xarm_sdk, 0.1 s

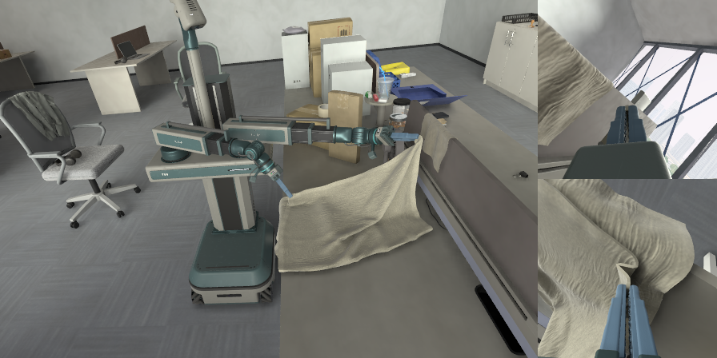R 319 384 59, 20 53 -82, -89 -25 -38, 3. L 373 850 312, 70 67 24, 32 -60 73, 3. Camera 1442 432 848, -84 -9 -53, -5 99 -10
right.set_servo_cartesian([319.5, 384.0, 59.4, -155.0, 25.2, -63.2])
right.set_gripper_position(33)
left.set_servo_cartesian([372.5, 850.0, 312.0, 71.6, -39.3, 145.6])
left.set_gripper_position(28)

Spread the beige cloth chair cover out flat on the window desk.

right.set_servo_cartesian([346.5, 377.1, 81.9, -148.2, 31.1, -62.0])
right.set_gripper_position(50)
left.set_servo_cartesian([395.9, 852.7, 306.3, 74.5, -36.1, 142.3])
left.set_gripper_position(0)
